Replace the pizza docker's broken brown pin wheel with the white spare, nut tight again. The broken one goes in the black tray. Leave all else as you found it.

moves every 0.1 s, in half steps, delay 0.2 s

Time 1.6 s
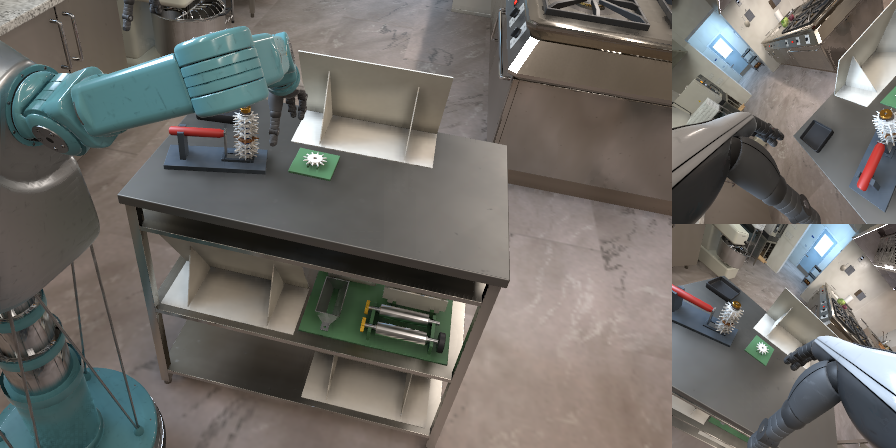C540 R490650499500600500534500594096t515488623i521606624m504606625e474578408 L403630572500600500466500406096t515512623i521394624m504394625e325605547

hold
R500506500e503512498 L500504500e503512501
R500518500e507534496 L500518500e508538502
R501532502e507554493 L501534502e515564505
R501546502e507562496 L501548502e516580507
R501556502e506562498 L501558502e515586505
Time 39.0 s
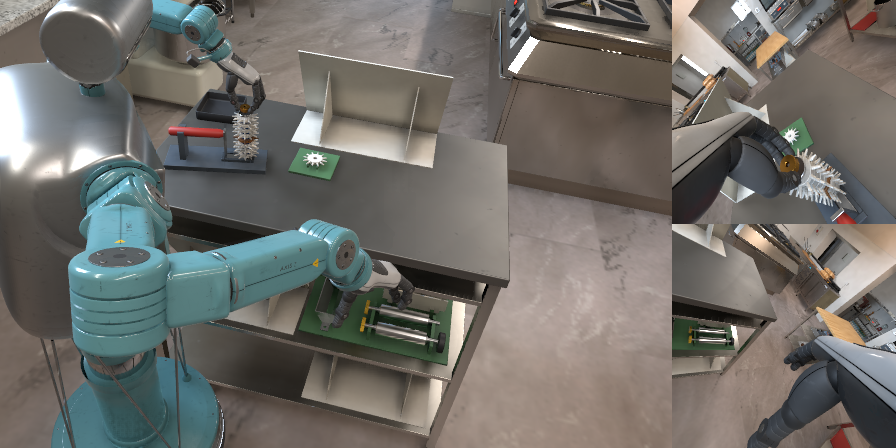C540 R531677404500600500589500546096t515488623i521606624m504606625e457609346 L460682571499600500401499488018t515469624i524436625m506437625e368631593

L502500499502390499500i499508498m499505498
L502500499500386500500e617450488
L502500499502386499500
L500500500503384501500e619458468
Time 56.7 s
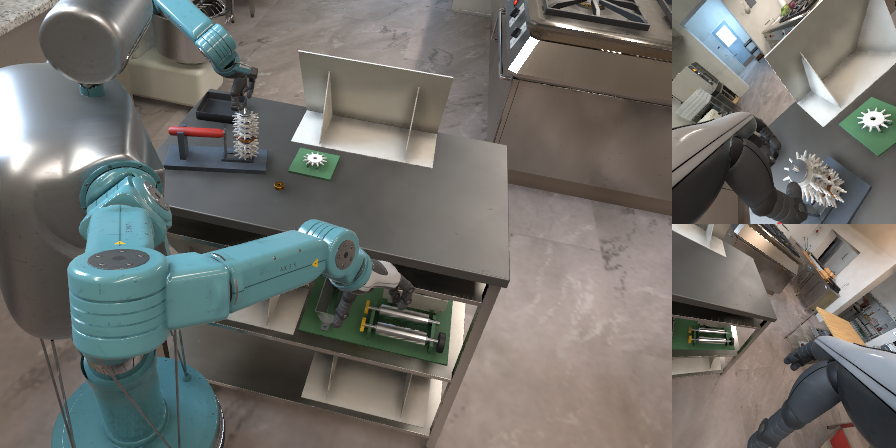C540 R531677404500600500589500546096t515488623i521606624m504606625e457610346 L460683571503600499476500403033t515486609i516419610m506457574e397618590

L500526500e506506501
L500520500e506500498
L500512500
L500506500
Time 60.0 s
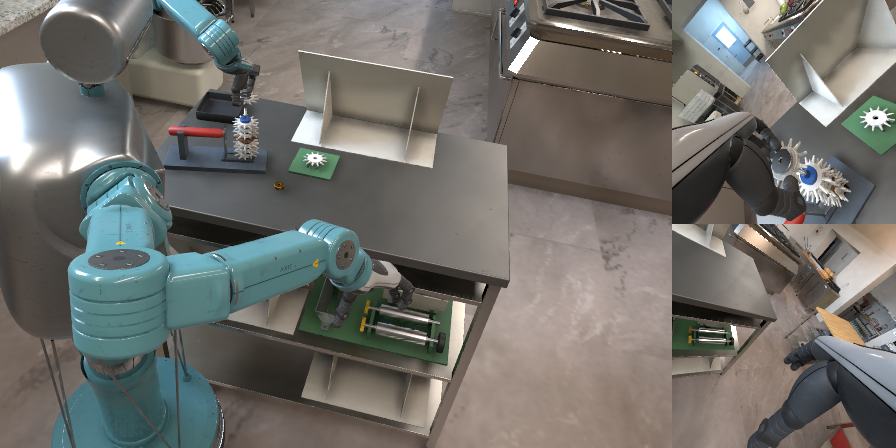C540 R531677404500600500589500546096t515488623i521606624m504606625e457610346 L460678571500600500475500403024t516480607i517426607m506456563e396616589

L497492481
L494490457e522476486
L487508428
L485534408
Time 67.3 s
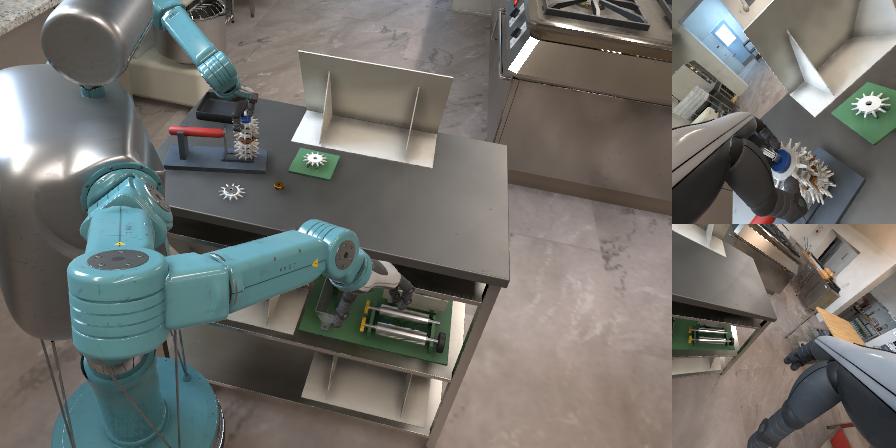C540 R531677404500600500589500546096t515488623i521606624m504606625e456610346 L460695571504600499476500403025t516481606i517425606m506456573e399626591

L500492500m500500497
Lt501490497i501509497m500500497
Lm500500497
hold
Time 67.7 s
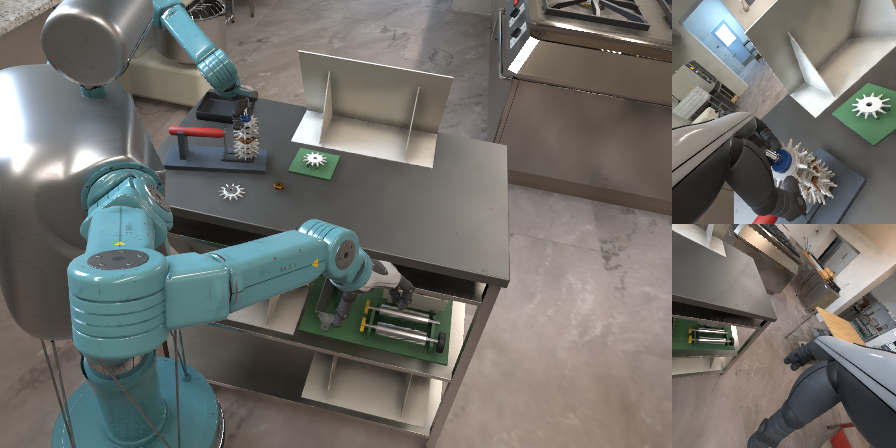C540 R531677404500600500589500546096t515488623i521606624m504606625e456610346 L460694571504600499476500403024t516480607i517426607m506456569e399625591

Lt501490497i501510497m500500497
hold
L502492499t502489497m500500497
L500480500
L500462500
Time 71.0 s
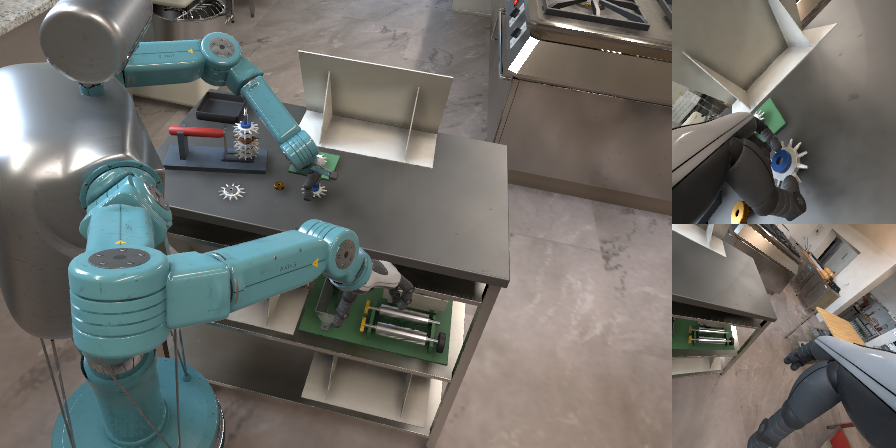C540 R531677404500600500589500546096t515488623i521606624m504606625e457610346 L507726542500600500475500403024t516480607i517426608m506455563e448645556

hold
L500502500
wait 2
Lt502490497i501509497m500500501
Lt501496500i500503500m500501505
L500500500t500504502i499496502m500502508
Lt500507503i498493503m500500506
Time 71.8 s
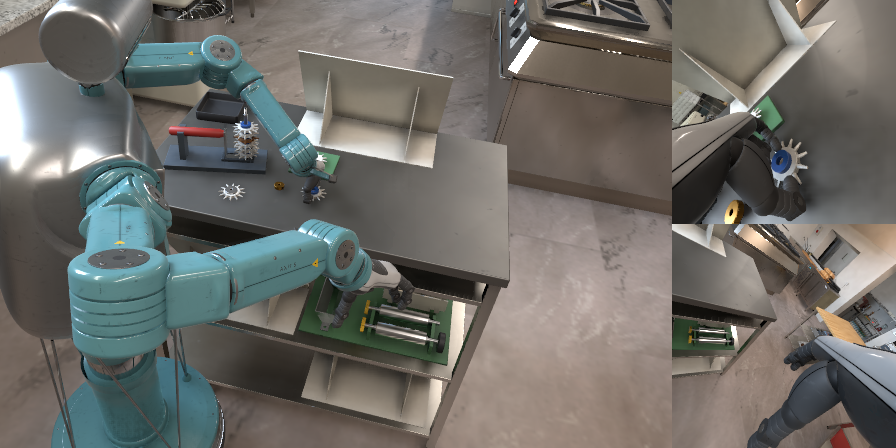C540 R531677404500600500589500546096t515488623i521606624m504606625e457610346 L507727542500600500475500403024t516480607i517427607m506455563e448646555

Lt500508502i498492503m500500506
Lt499507501i498493502m500500505
Lt500505501i499495502
Lt500503501
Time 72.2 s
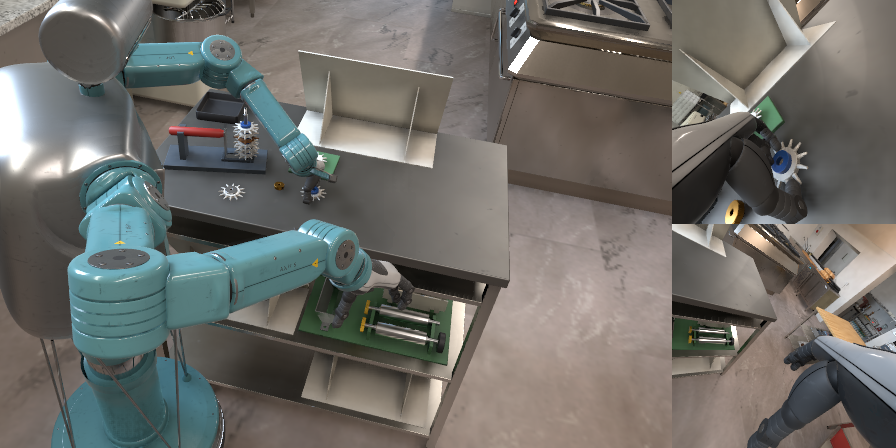C540 R531677404500600500589500546096t515488623i521606624m504606625e457610346 L507727542500600500475500403032t515486609i515421610m506456571e448646555

Li499496501
L499502503
L499496503t500500501
L500486500
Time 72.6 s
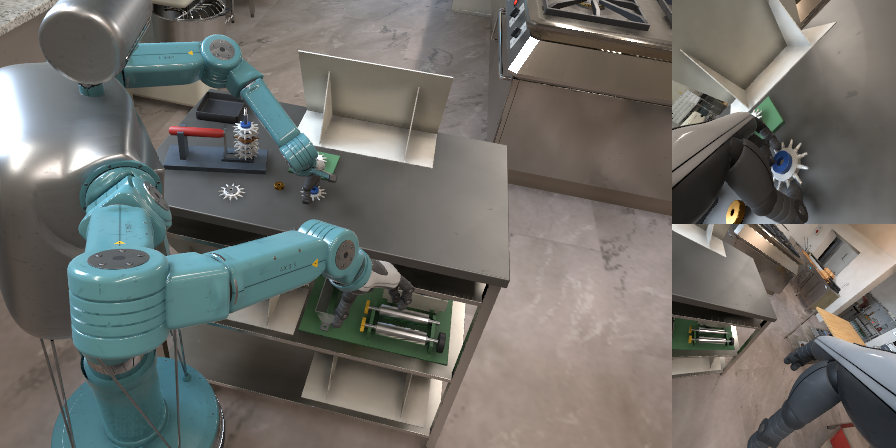C540 R531677404500600500589500546096t515488623i521606624m504606625e457610346 L507727542501600500475500403036t515489610i515418611m506457574e448646556

L500472500t500499500i500501500
L498456501t500498499i500503499
L492438505e490458518
L483416511e483440525
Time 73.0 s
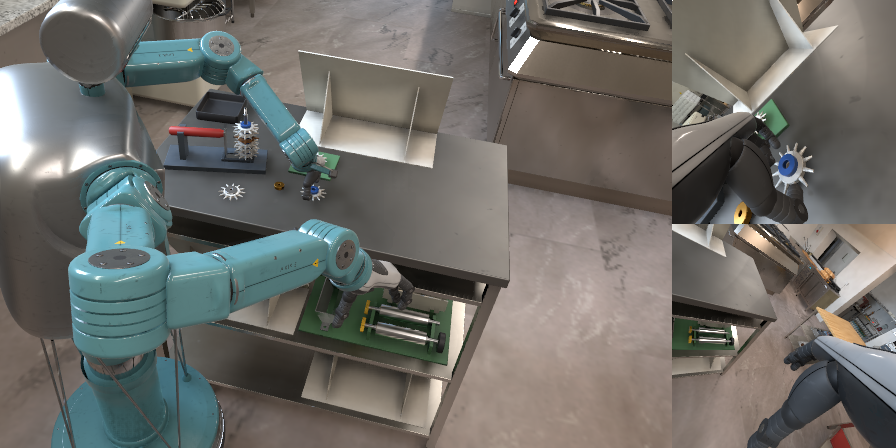C540 R531677404500600500589500546096t515488623i521606624m504606625e457610346 L507721542500600500475500403036t515488610i515417611m506457574e447642557

L471404518i500501500e471434537
L459404526499500498500e457436548
L446412534e448438552
L436418540
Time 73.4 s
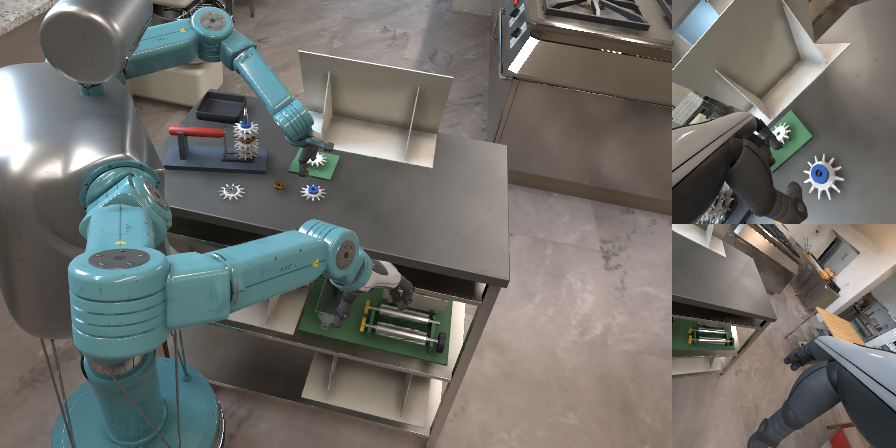C540 R531677404500600500589500546096t515488623i521606624m504606625e457610346 L501703545501600500475500403034t515487610i515419610m506457574e441630565

L427428546500498500500
L423438551
L418446554
L412454555
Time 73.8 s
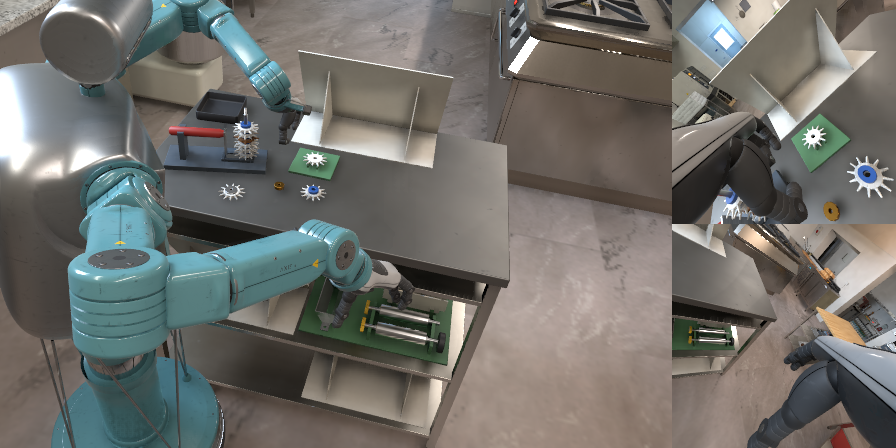C540 R531677404500600500589500546096t515488623i521606624m504606625e457610346 L487687555503600500476500403034t515487610i515419610m506457574e426619577

L414462554500500500500e401482546
L417472552
L427484546500498500500
L442496536498498501500
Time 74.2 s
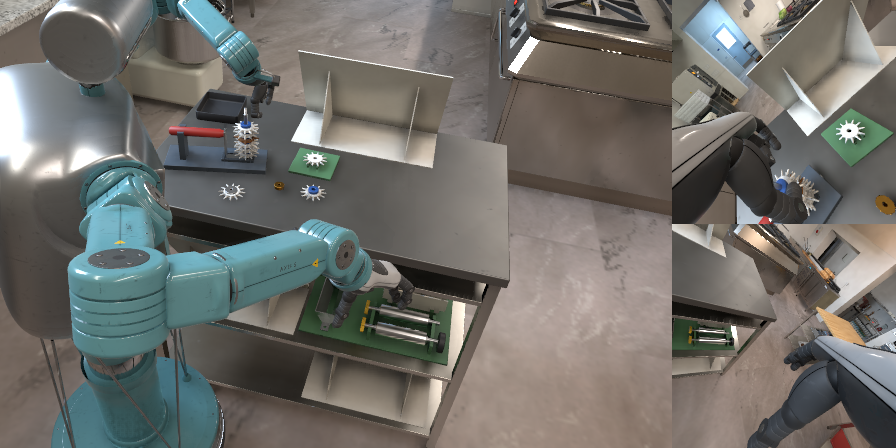C540 R531677404500600500589500546096t515488623i521606624m504606625e457610346 L469678566504600500475501403034t515487610i515419610m506457574e406616587

L464500522
L485500510
hold
hold
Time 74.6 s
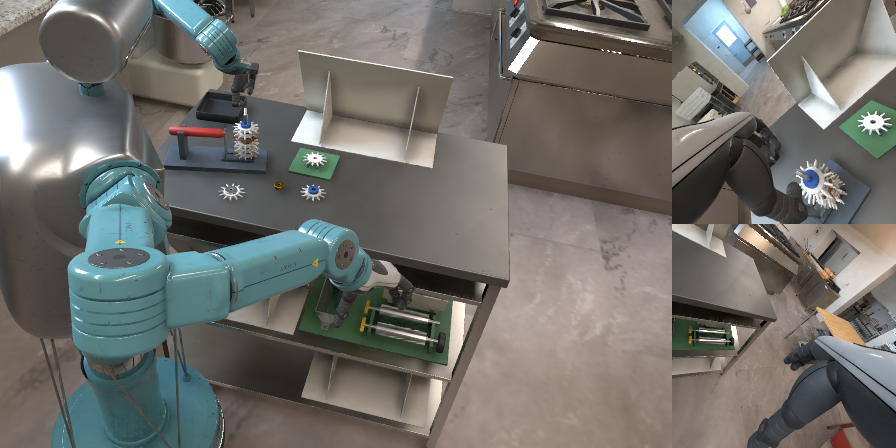C540 R531677404500600500589500546096t515488623i521606624m504606625e457610346 L460678571504600499476500403034t515487610i515419610m506457574e395619590

hold
L500518500
L502538499500502500500
L502558499
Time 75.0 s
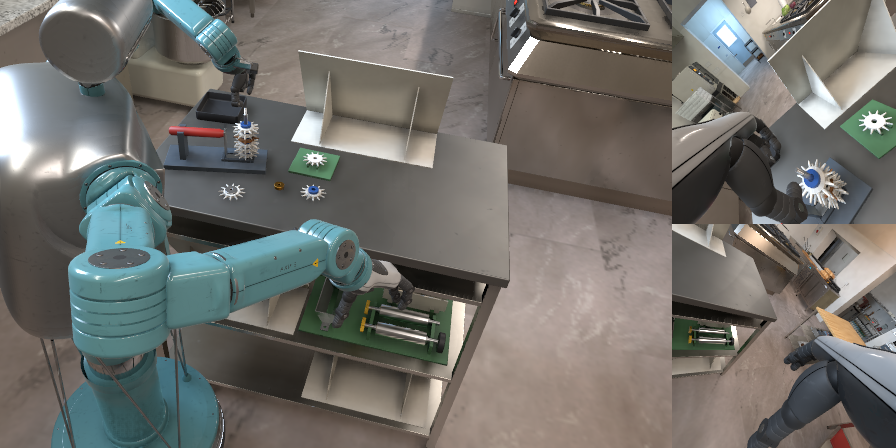C540 R531677404500600500589500546096t515488623i521606624m504606625e457610346 L461679571503600499476500403034t515487610i515419610m506457574e395619591

L500566500e514522503
L499560498
L499548498
L500536500
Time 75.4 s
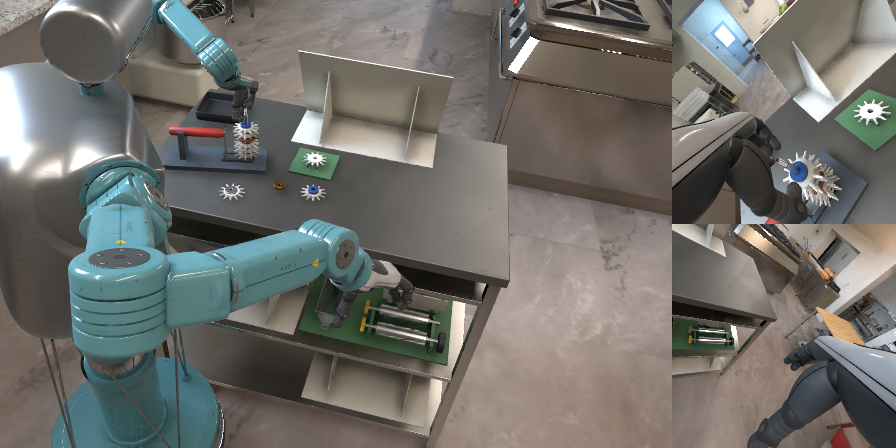C540 R531677404500600500589500546096t515488623i521606624m504606625e457610346 L461691571503600499475500403034t515487610i515419610m506457574e398624591

L500528500
L500520500
L500514500
hold
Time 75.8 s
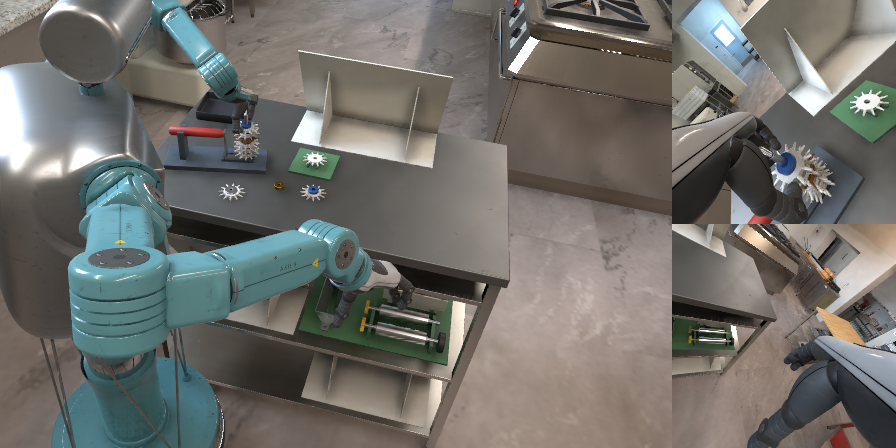C540 R531677404500600500589500546096t515488623i521606624m504606625e457610346 L461698571503600499475500403034t515487610i515419610m506457574e400627591

Lm500499500
hold
hold
L500506500t501495497i501505497
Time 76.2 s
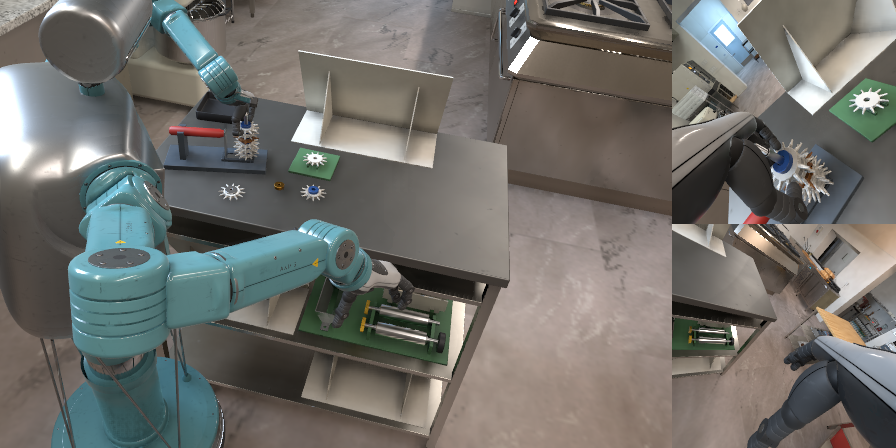C540 R531677404500600500589500546096t515488623i521606624m504606625e457610346 L461699571503600499475500403034t515487610i515419610m506456574e400627592

L500510500
Li501505498m500501500
L500504500t501496499i501504500
Lt500498499i500502499
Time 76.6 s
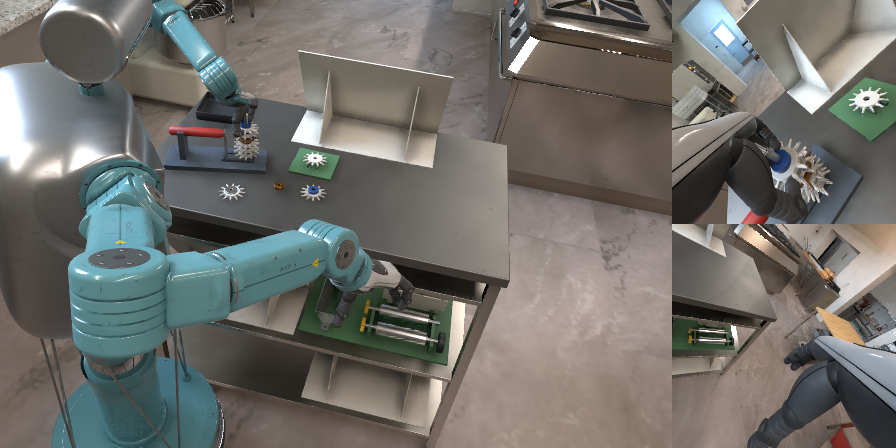C540 R531677404500600500589500546096t515488623i521606624m504606625e457610346 L461700571504600499475500403029t516483607i516423608m506456574e400628592

L500502500500500500500t500494499i501506498m500500498
L500500500t500490498i501510497m500500497
L500498500t501489498i502511497m500500497
L500494500m500500497
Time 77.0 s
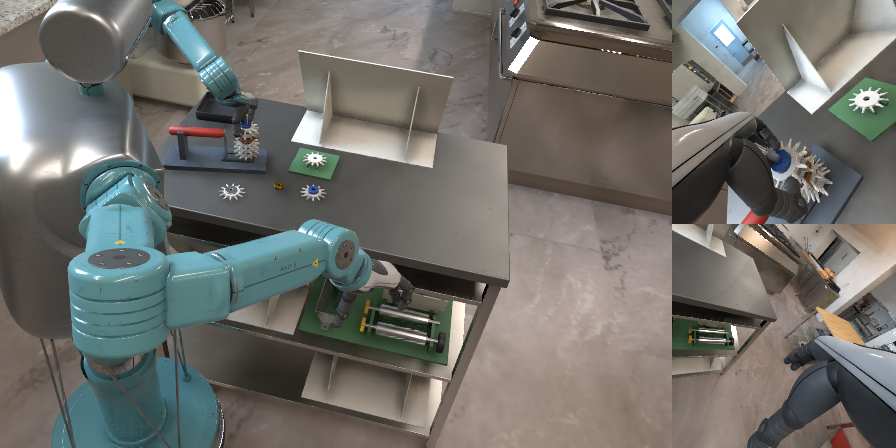C540 R531677404500600500589500546096t515488623i521606624m504606625e457610346 L461699571504600499475500403025t516481606i516425607m506456573e400628592

L500492500t501490498m500500497
Lt501489497i501509497m500500497
Lm500500497
hold
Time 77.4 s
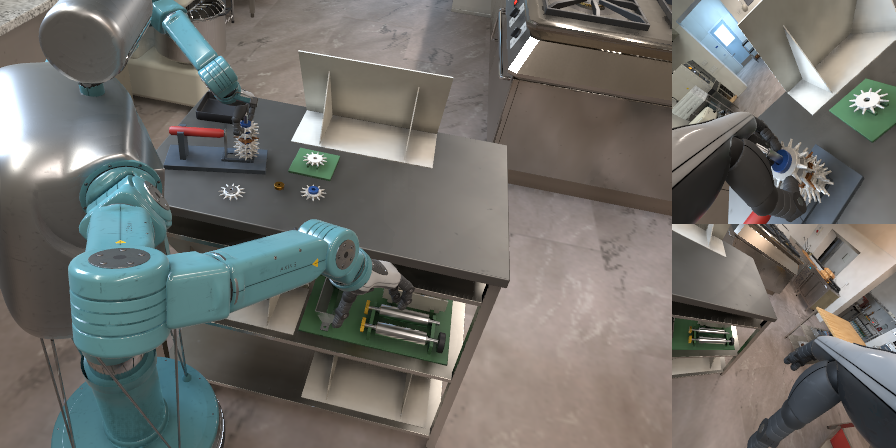C540 R531677404500600500589500546096t515488623i521606624m504606625e457610346 L461698571504600499475500403024t516480607i517426607m506456569e400627592

Li501510497m500500497
hold
L500494500
L500484500m500500497
L500470500
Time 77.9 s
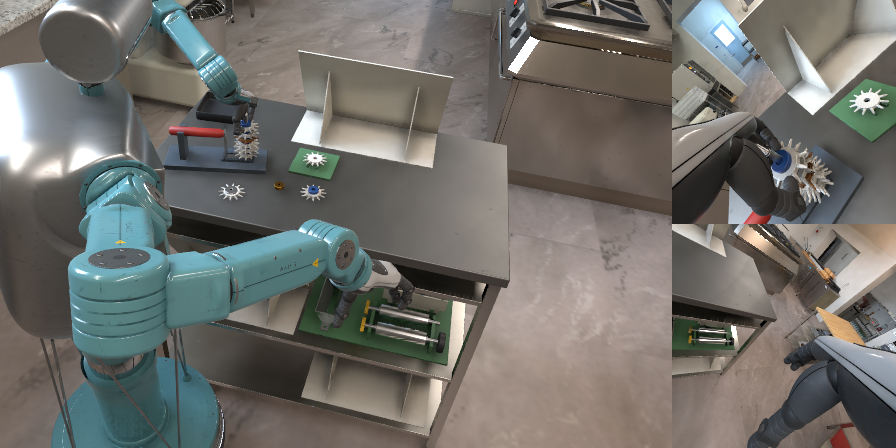C540 R531677404500600500589500546096t515488623i521606624m504606625e457610346 L461698571504600499475500403024t516480607i516426607m506456566e400627592

L500456500e491476496
L500446500m500499499e488470496
L500438500e489468493
L500438500501500502500
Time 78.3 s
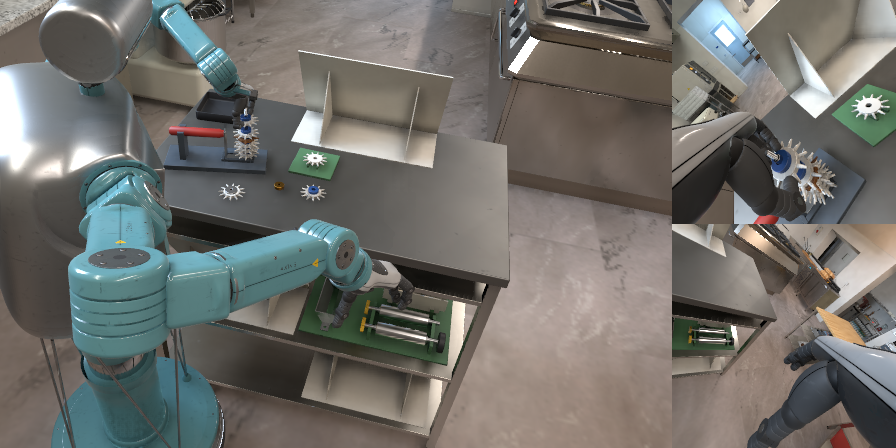C540 R531677404500600500589500546096t515488623i521606624m504606625e457610346 L461691571504600499475500403024t515480607i516426607m506456563e398623591

L501444502502500506500
L503462501501500509500
hold
L500496500501500502500
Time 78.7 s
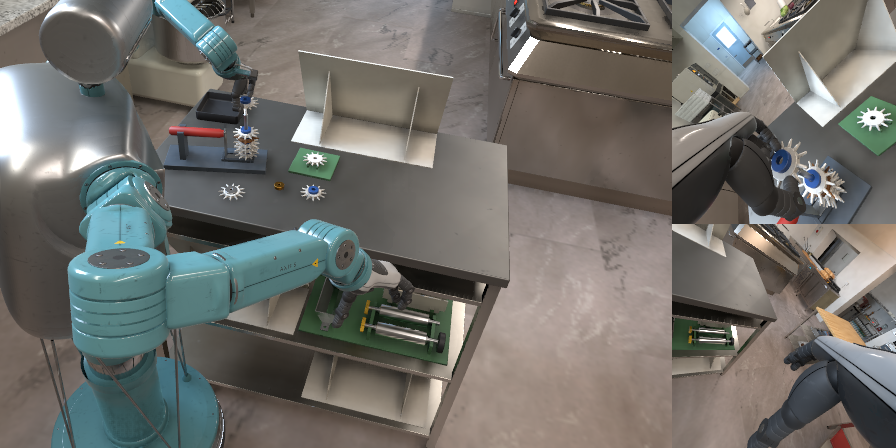C540 R531677404500600500589500546096t515488623i521606624m504606625e457610346 L461679571501600500475500403024t515480607i516426607m506455563e397618590

hold
L500500500
L502502496
L506502480500504500500
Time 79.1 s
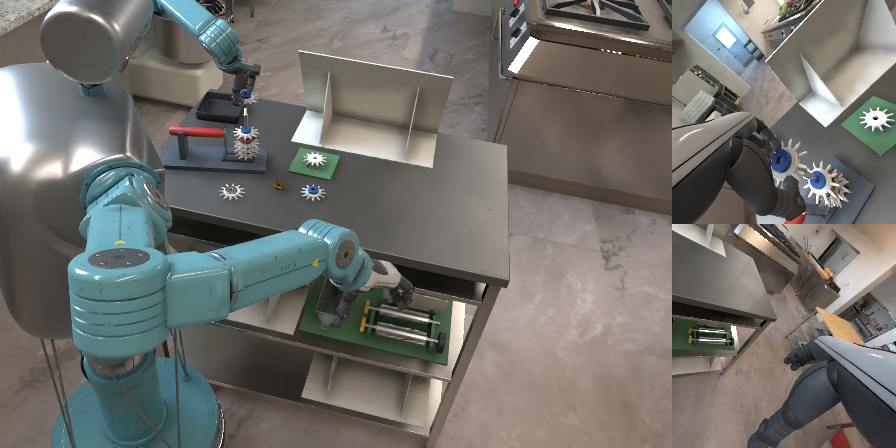C540 R531677404500600500589500546096t515488623i521606624m504606625e457610346 L461678571500600500475500403024t515480607i516426607m506455563e397617590

L512502459500510500500
L519512433500512500500
L526528413500514500500
L527542405500516500500e590498462
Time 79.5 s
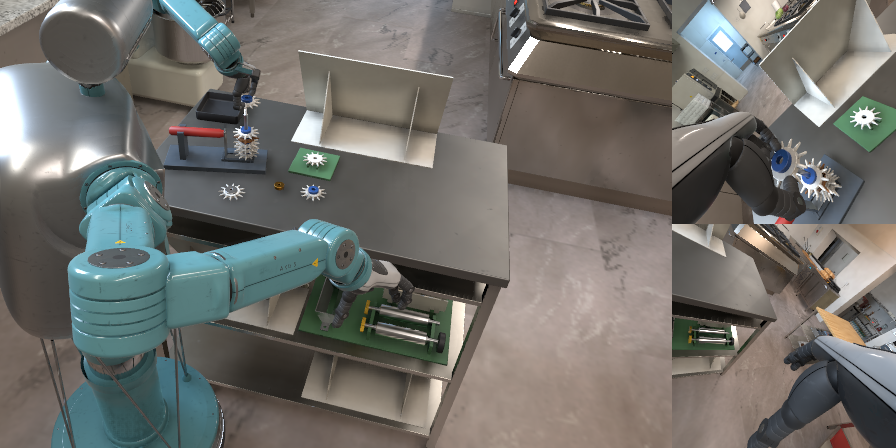C540 R530677404500600500589500546096t515488623i521606624m504606625e457610346 L463679563500600500470500405024t515480607i516426607m506455563e403616588

L527554405500516500500e594506455
L525564409499516498500e592520451
L524574414497518499500
L521584425498518501500
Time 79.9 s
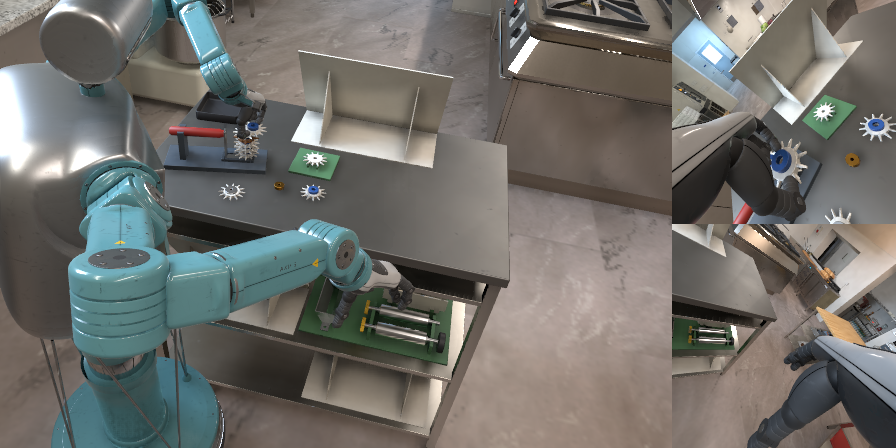C540 R531677404500600500589500546096t515488623i521606624m504606625e457610346 L469690543500600501459501409024t515480607i516426607m506455563e423618578

L519592436500518500500
L514598451499516498500e552562463
L511598465499516498500e539558468
L506584480499516498500
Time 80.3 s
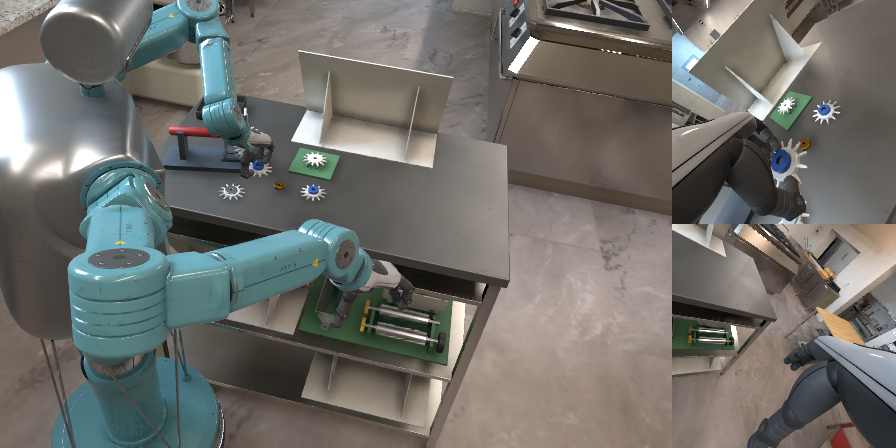C540 R531677404500600500589500546096t515488623i521606624m504606625e457610346 L473709529499600500448500414024t515480607i516426607m506455563e438630569

L503568489499514498500
L501548497500510500500
L500534500500506500500
L500522500
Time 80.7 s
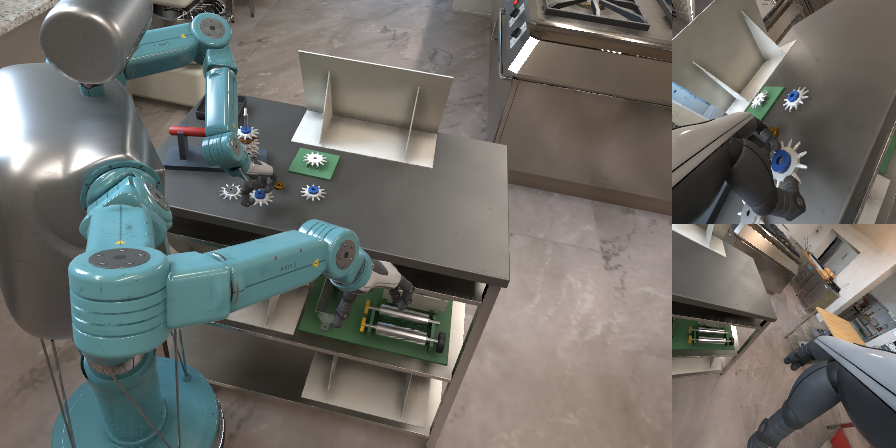C540 R531677404500600500589500546096t515488623i521606624m504606625e457610346 L474724526500600500440500420024t515480607i516426607m506455563e442639566

L498516501e496520505
L500508500
L501504502
L500502500
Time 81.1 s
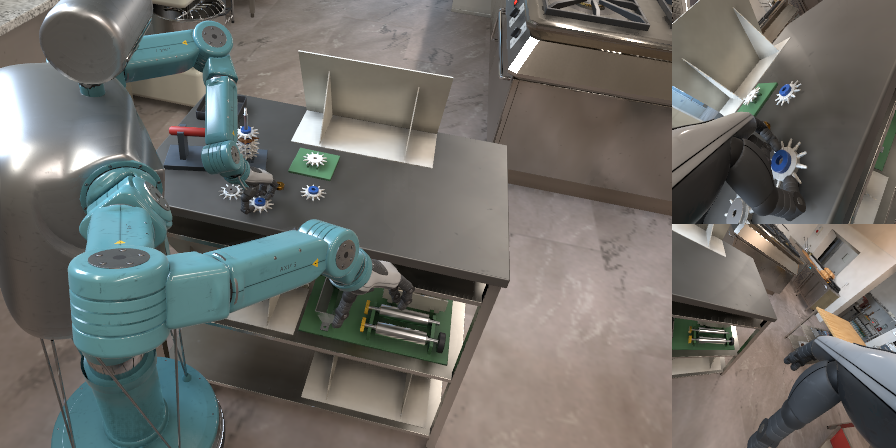C540 R531677404500600500589500546096t515488623i521606624m504606625e457610346 L474727526500600500439500421024t515480607i516426607m506455563e441643566

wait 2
Lt502490498i501509498m500500501
Lt501497500i500503500m500501505
Lt500504502i499496502m500501509
Lt500507502i499494503m500499508
L498502501t500508502i498492503m500500506
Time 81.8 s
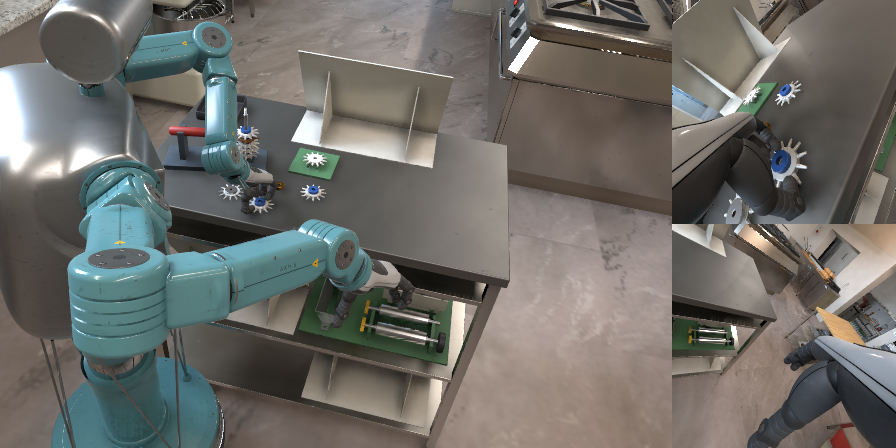C540 R531677404500600500589500546096t515488623i521606624m504606625e457610346 L474727526500600500439500421024t515480607i516426607m506456566e441643566

Lt500507502i499494502m500500504
Li499494502
Lt500503501
L500504500
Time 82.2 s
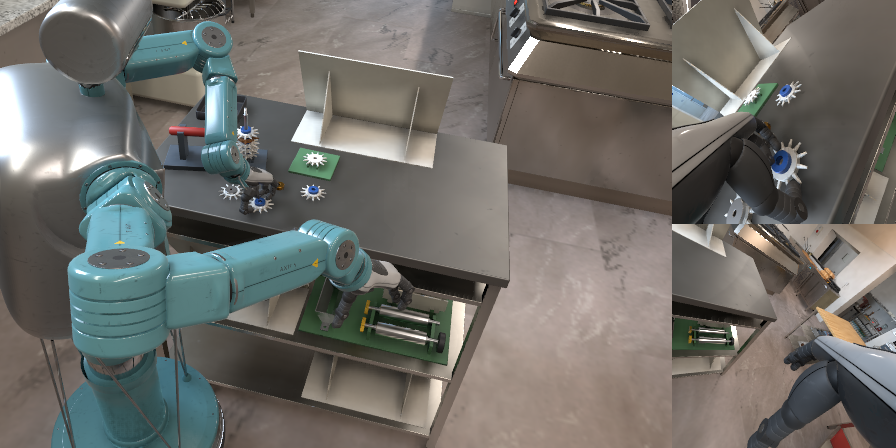C540 R531677404500600500589500546096t515488623i521606624m504606625e457610346 L474727526500600500439501421034t515487609i515420610m506456574e441643566

L500502500t501502501
L500496500
L498486501t501501501
L498468501500498500500t500499500i500501500
L499450503500492500500t500498499i501503499
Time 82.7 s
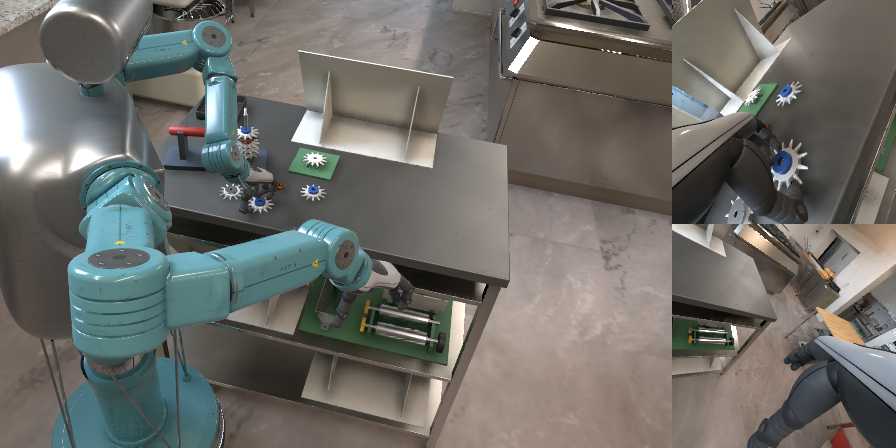C540 R531677404500600500589500546096t515488623i521606624m504606625e457610346 L474726526500600500439500421038t516489610i515417611m506456574e441642567

L498430508499488498500e487454513
L496410519497486499500e474438523
L489398535500484500500i500501500e460432534
L484398550500482500500e446434541
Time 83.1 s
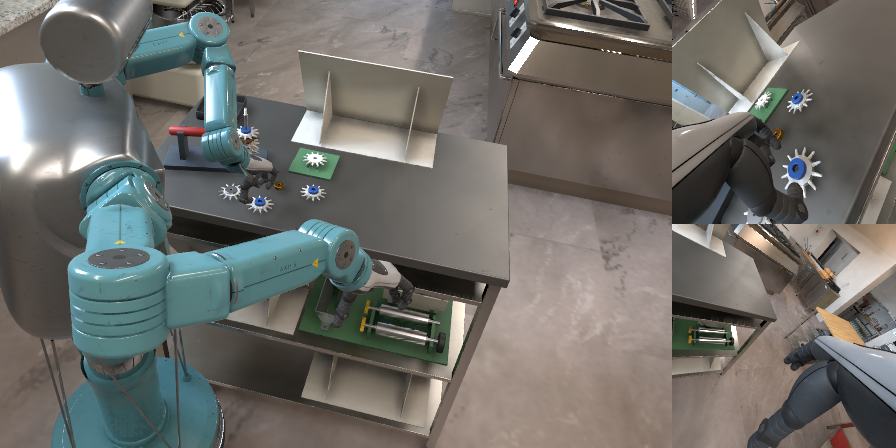C540 R531677404500600500589500546096t515488623i521606624m504606625e457610346 L473714528501600500444500417035t516487609i516419610m506456574e438633570

L481404564499482498500e430438546
L479414575499482498500
L476424586500482500500
L473436595500482500500
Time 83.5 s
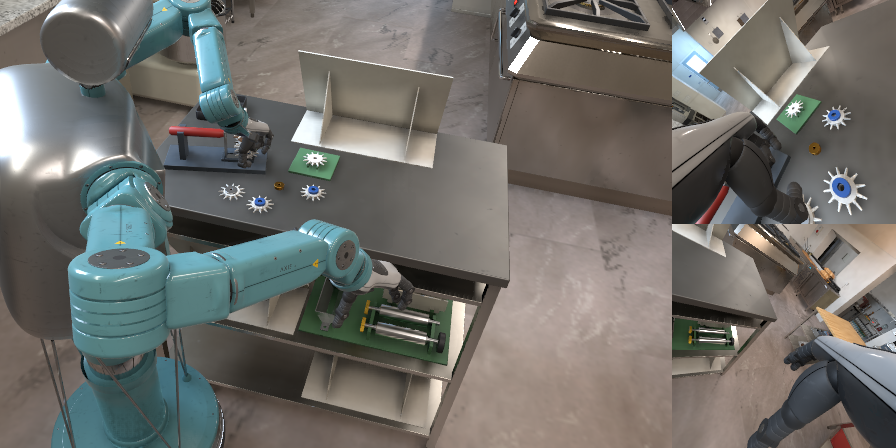C540 R531677404500600500589500546096t515488623i521606624m504606625e457609346 L470693539502600499455500411034t516487609i515420610m506456574e424620579

L472446598500482500500
L471458596500482500500
L475474584502484499500e425502524
L481490567502486499500
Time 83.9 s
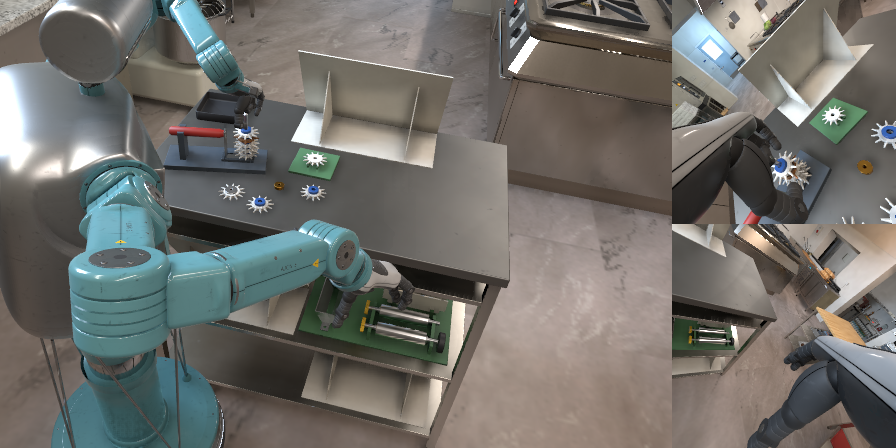C540 R531677404500600500589500546096t515488623i521606624m504606625e457610346 L464680559503600498467499406034t516487609i515420610m506456574e403618588

L489498542502490499500
L496500519
L499500506
hold
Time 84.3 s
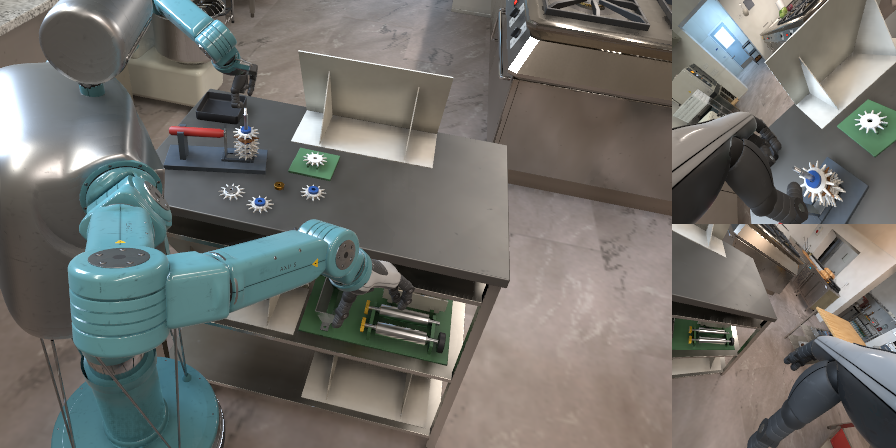C540 R531677404500600500589500546096t515488623i521606624m504606625e457610346 L461678571504600499475500403034t516487609i515420610m506456574e395620591

hold
L501520497497500499500
L501544497494500502500
L500566500
L500576500
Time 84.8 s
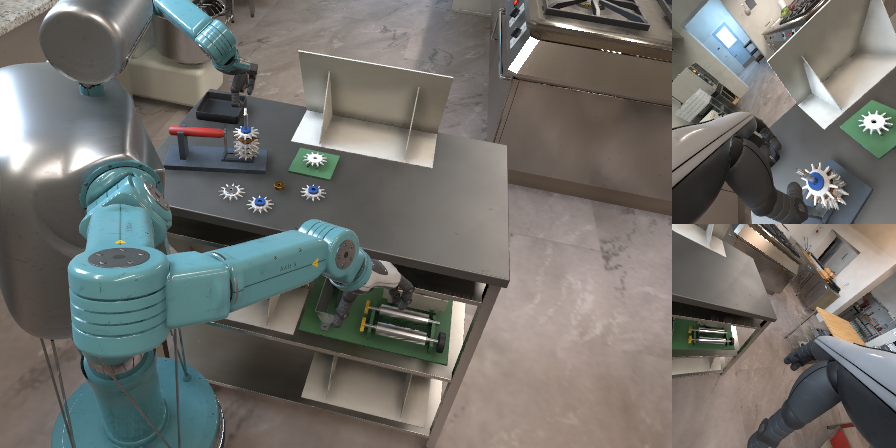C540 R531677404500600500589500546096t515488623i521606624m504606625e457610346 L461681571504600498475499403034t516487609i515420610m506456574e395622591

L499572498e517526504
L499560498e513522501
L500544500e510516501
L500534500
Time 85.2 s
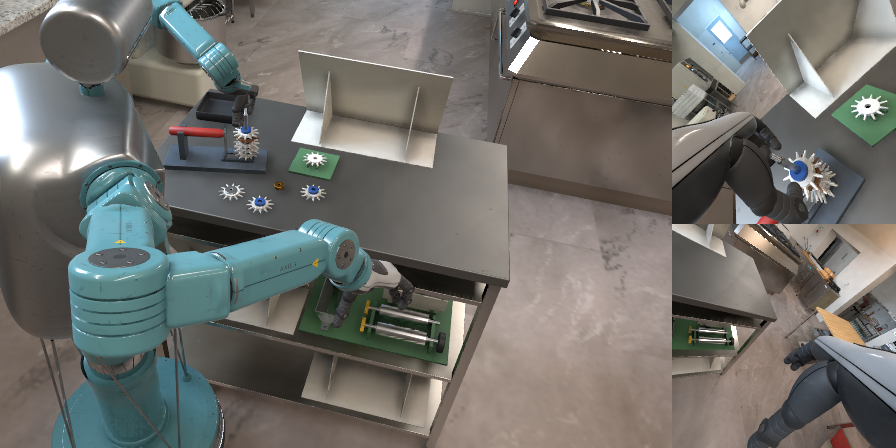C540 R531677404500600500589500546096t515488623i521606624m504606625e457610346 L461695571503600497475497403034t516487609i515420610m506456574e398628592

L500522500
L500516500
hold
hold
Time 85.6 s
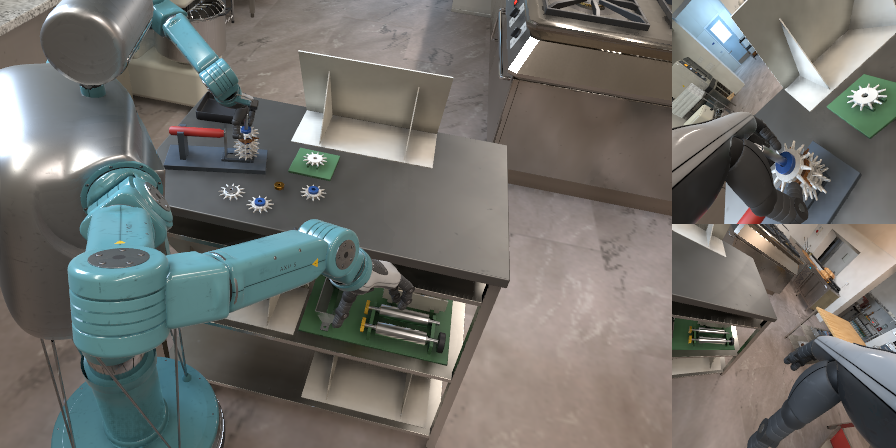C540 R531677404500600500589500546096t515488623i521606624m504606625e457610346 L460702571503600497475497403034t516487609i515420610m506456574e400630592

hold
L500506500t501494497i501505497
L500510500
hold
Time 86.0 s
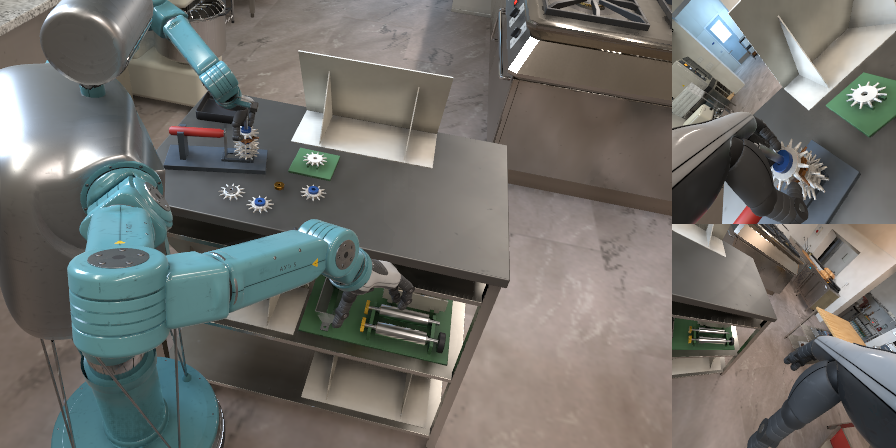C540 R531677404500600500589500546096t515488623i521606624m504606625e457610346 L460703571503600497475497403034t516487609i515420610m506456574e400630592

Lt500495499i500504499
Lt500498499i500503499
Lt500494498i501506498m500500497
L500500500t501490498i502510497
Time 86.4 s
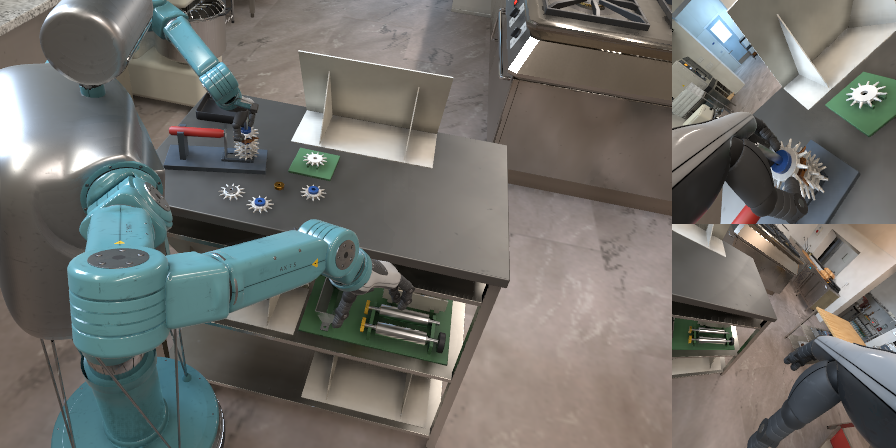C540 R531677404500600500589500546096t515488623i521606624m504606625e457610346 L461703571503600497475498403027t516482607i516424608m506456574e400631592

L500498500t501489498m500500497
L500496500i501509498m500500497
L500492500i501509498m500500497
Lt501490497m500500497
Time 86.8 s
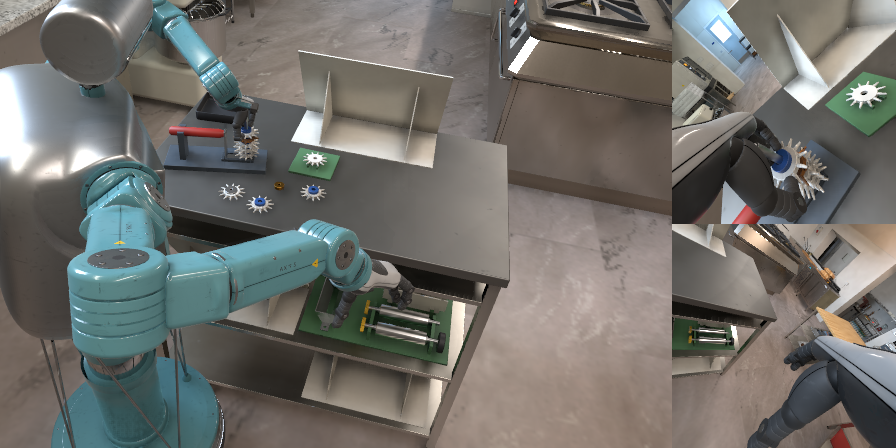C540 R531677404500600500589500546096t515488623i521606624m504606625e457610346 L461703571503600496475497403024t516480607i517426607m506456571e400630592

Li501510497m500500497
hold
Lt501490497m500500497
hold
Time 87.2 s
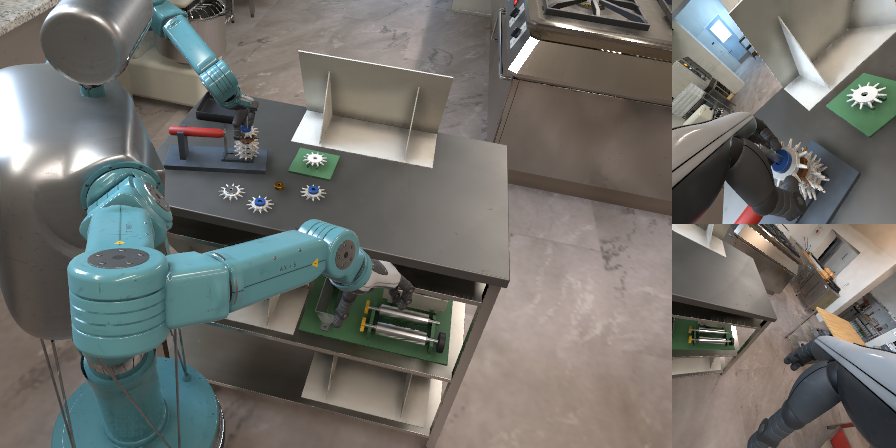C540 R531677404500600500589500546096t515488623i521606624m504606625e457610346 L461702571503600496475497403024t516480607i517426607m506456568e400630592

L500498500
L500486500m500500497
L500472500
L500454500
L500442500e488468496
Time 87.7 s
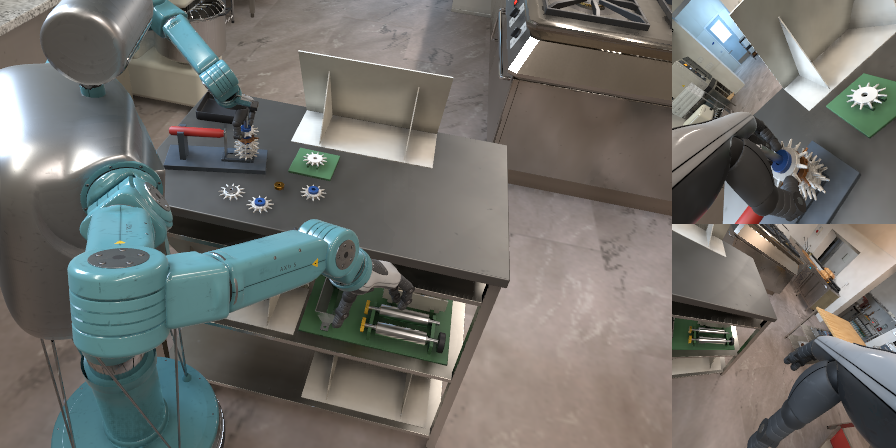C540 R531677404500600500589500546096t515488623i521606624m504606625e457610346 L461700571503600497475498403024t516480607i516426607m506456564e399629592

L500430500
L500426500
L500432500503500505500
L501444502507500507500
